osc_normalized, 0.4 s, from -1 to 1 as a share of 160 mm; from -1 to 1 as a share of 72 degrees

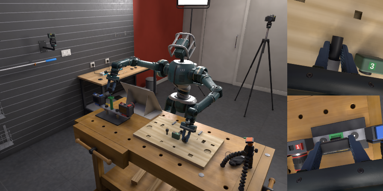R 665 -343 290, 40 2 -92, 5 -100 0, 53. L 633 394 59, 41 0 -91, 0 -100 0, 23. Base. Camera 1798 958 969, -71 -58 -40, -63 78 -1

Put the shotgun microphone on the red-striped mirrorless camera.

[0.000, 0.000, 0.000, 0.000, 0.000, 0.000, 0.22, -0.004, -0.002, 0.403, 0.000, 0.000, 0.000, 1.00, 0.000, 0.000, 0.000]
